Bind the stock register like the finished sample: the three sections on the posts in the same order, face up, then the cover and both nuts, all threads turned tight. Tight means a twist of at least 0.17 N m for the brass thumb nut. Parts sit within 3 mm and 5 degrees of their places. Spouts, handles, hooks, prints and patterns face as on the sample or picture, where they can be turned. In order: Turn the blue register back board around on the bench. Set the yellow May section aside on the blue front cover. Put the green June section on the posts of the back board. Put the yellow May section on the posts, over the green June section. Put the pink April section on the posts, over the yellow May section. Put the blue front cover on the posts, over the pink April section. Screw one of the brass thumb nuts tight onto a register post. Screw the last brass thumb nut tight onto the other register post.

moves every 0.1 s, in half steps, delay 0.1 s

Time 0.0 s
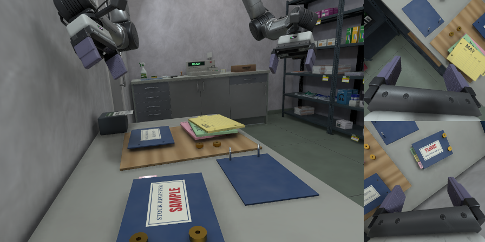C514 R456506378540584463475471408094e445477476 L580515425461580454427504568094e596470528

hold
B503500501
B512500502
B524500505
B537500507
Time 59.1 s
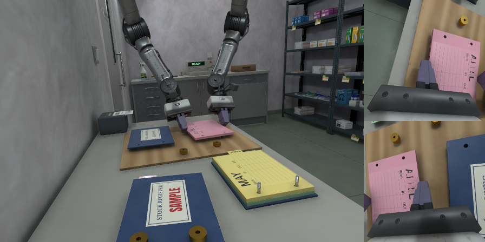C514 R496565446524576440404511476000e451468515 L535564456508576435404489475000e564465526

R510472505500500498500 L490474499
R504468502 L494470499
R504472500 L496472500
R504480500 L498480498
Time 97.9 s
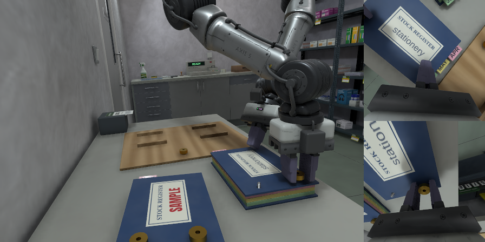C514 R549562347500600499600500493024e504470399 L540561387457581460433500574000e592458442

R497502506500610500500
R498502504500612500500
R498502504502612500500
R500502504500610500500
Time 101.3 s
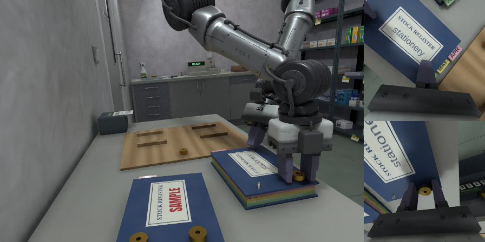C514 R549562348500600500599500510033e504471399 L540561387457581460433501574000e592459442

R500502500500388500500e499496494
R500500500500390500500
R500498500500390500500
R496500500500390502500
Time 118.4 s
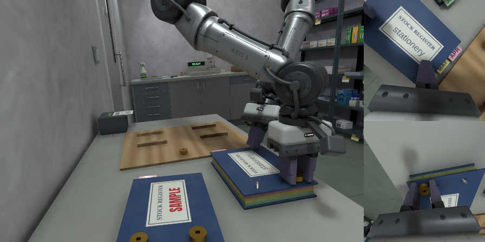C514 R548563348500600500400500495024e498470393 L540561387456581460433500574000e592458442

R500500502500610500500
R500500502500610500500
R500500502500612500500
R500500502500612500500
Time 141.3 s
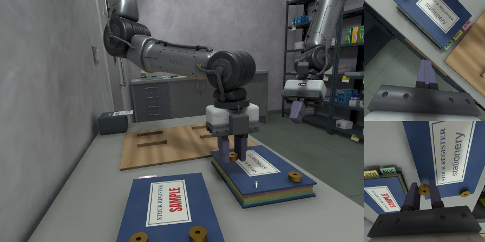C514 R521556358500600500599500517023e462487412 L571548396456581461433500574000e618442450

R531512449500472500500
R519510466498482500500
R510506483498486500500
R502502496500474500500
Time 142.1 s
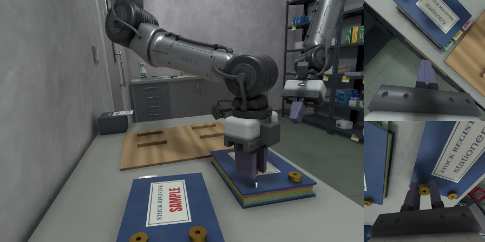C514 R527558348500600500572500569023e469481397 L570549396456581461433500574000e618442450

R500500500500390500500 L437518484
R498498500500388500500 L421522481500502500500
R498500500500388500500 L418522476
R500500500500388500500 L418522476500502500500
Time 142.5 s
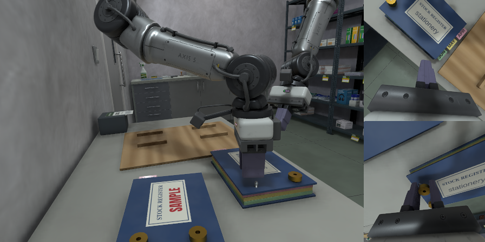C514 R527558348500600500502500600023e465479391 L557552393456581461434500575000e611447447

R500500498500388500500 L419524480500502500500
R500500500500388500500 L433524482
R502500500500388500500 L449528487500502500500
R502500502500388500500 L475526492
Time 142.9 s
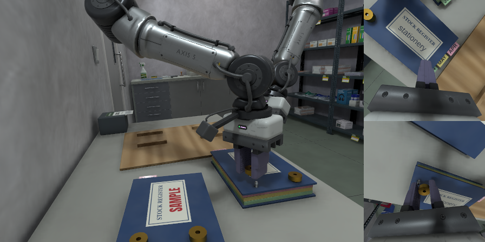C514 R527558348500600500430500571023e463475384 L542557389455581462435500576000e599454442

R502498500500388500500 L490522497
R500498500500388500500 L502516500
R500500500500392500500 L500514502
R500500500500412500500
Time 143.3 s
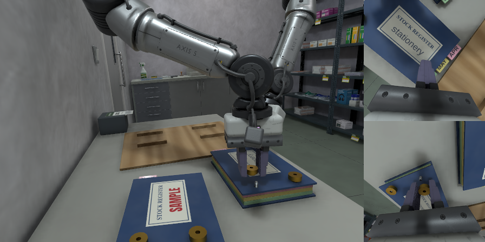C514 R527558348500600500400500499023e463472379 L540561389455581462435500576000e592457441

R498500500500436500500 L500510500
R498500500500464500500
hold
hold
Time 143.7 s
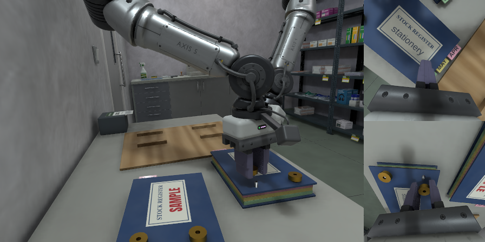C514 R527558348500600500408500460023e463469376 L540561389455581462435500576000e592457441

hold
R500500496
R503500492
R505502486
R505502484
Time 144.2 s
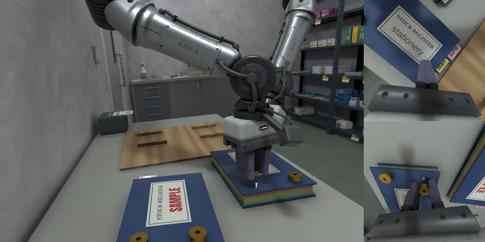C514 R527559348500600500408500461023e463469376 L540561388455581462435500576000e592457441

R503504486
R503504492
R502506496
R500508498
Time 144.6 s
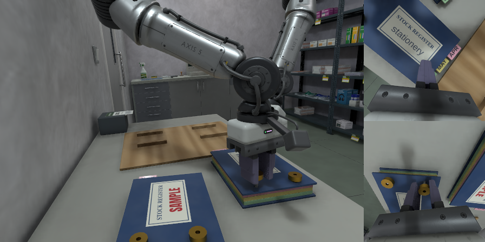C514 R528559345501600500408500461023e466469375 L540561388455581462435500576000e592457441

R498510500
R498512502
R498510500
R500508500
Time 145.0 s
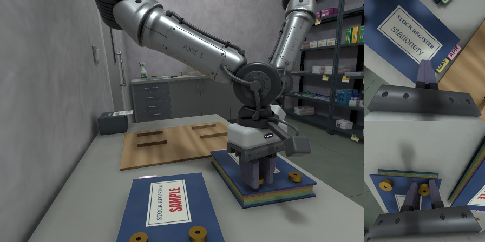C514 R528562345500600500408500461023e468469376 L540561388455581462435500576000e592457441

hold
hold
R500502500500524500500
R500502500500554500500
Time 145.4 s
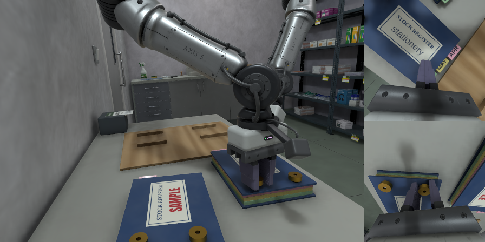C514 R528562345500600500407500462023e469469377 L540561388455581462435500576000e592457441

R500502502500582500500
R500502502500600500500
R500502502502608500500
R500500502500610498500
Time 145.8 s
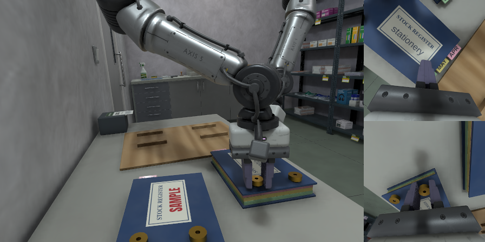C514 R528562345500600500402500521022e469471379 L540561388455581462435500576000e592457441

R500500502500610498500
R502500502500612500500
R502500502500612500500
R502500500500612498500
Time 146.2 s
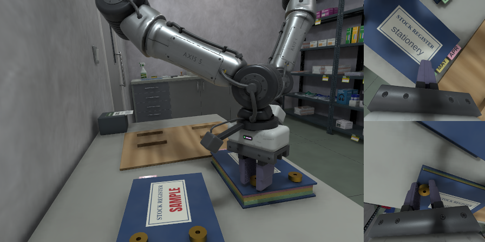C514 R528562345500600499446500584022e469474383 L540561388455581462435500576000e592457441

R502500500500610498500
R502500500500610498500
R502500500500610498500
R502500500500612498500e508510517
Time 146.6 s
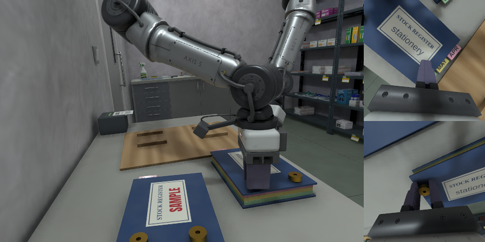C514 R528562345500600500520500598022e471477388 L540561388455581462435500576000e592457441

R502500498500612498500
R502500498500612500500
R502500498500612500500
R502500498500612498500
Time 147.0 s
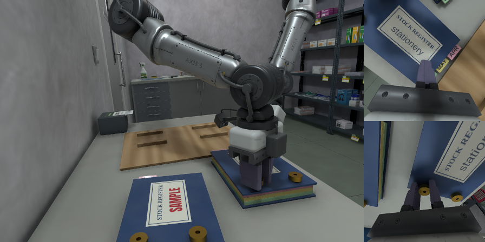C514 R528562345500600500584500555022e473479392 L540561388455581462435500576000e592457441

R500500498498610498500
R500500496500610500500
R500500496500612500500
R500500496500610500500
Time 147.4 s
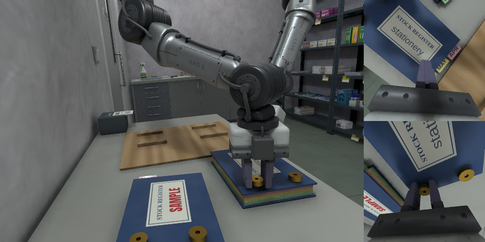C514 R528562345500600501598500479022e477480397 L540561388455581462435500576000e592457441

R498500498498610500500
R498500498498610500500
R498500498500610500500
R498500498500610500500
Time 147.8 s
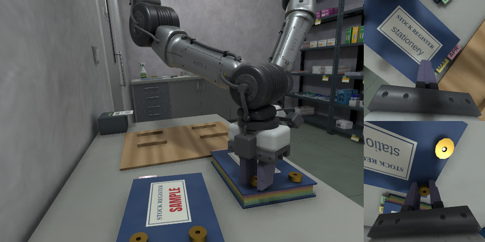C514 R529562345500600500555500416022e482481402 L540561388455581462435500576000e592457441

R498500498500610500500
R498500500500608500500e519498514
R498500500500608500500
R498500500500606500511
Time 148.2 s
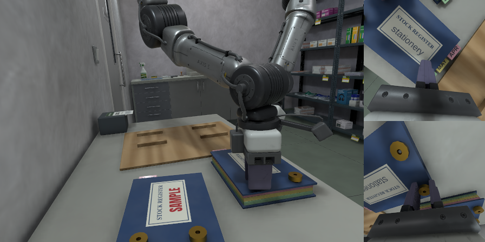C514 R529562345500600500480500402022e487481406 L540561388455581462435500576000e592457441

R498500500500580500500
R498500502500546500500
R498500502500520500500
hold
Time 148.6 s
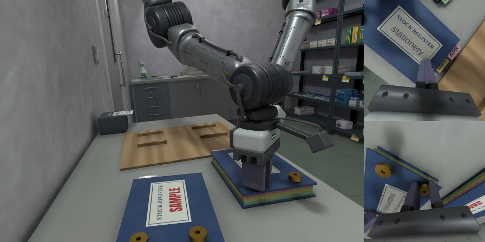C514 R529562345500600500436500423025e491480408 L540561388455581462435500576000e592457441

hold
hold
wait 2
R500500500500470500500
R498500500500438500500
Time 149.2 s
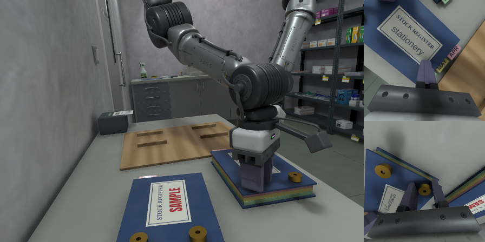C514 R528562345500600500435500424033e491480408 L540561388455581462435500576000e592457441

R498500500500410500500
R500500502500398500500
R500500500500392500500
R498500500500390500500
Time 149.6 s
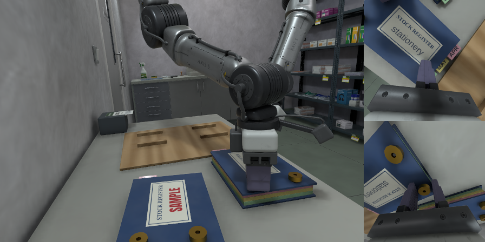C514 R528562345500600500486500401033e487481406 L540561388455581462435500576000e592457441

R498500500500390500500e468502477
R500500502500390500500
R500500500500390500500
R500500500500390500500
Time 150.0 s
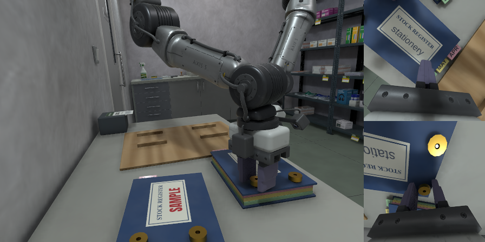C514 R528562345500600500560500420033e481481402 L540561388455581462435500576000e592457441

R498500500500390500500
R498500500500390500500
R500500500500390500500
R500502500502390500500
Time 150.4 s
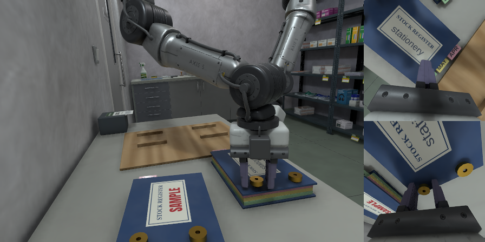C514 R528562345500600499599500486033e477480398 L540561388455581462435500576000e592457441

R498502502502390500500
R500500500500390500500
R498500502500390500500
R500500500500390500500
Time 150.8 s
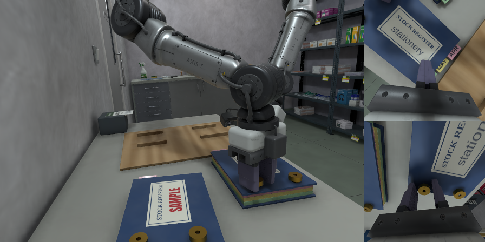C514 R528562345500600500580500560033e473479393 L540561388455581462435500576000e592457441

R498500500500390500500
R500500500500390500500
R500500500500390500500
R500500500500390500500
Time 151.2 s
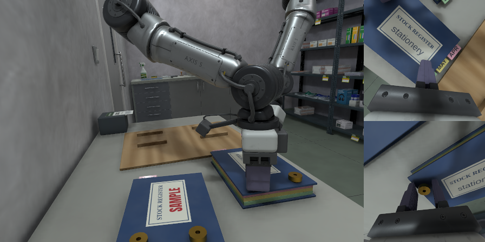C514 R528562345500600500514500599033e471477388 L540561388455581462435500576000e592457441

R498500500500390500500
R498500502500390500500
R500500500500390500500
R500500502500390500500
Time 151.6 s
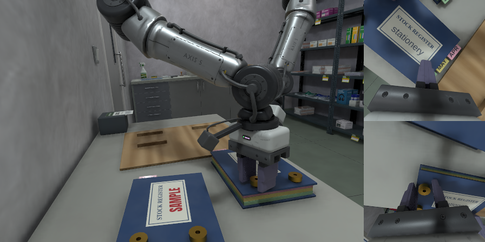C514 R528562345500600500440500580033e469474383 L540561388455581462435500576000e592457441

R500500500500390500500
R498500500500390500500
R500500500500390500500
R500500500500390500500
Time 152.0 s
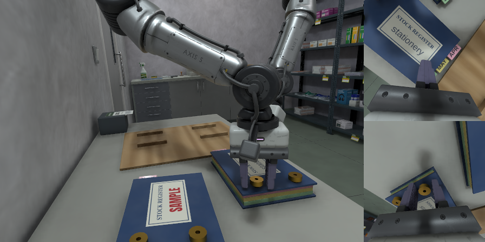C514 R528562345500600500401500514033e469472379 L540561388455581462435500576000e592457441

R498500500500390500500
R498500500500396500485
R500502502500424500500
R500504502500456500500
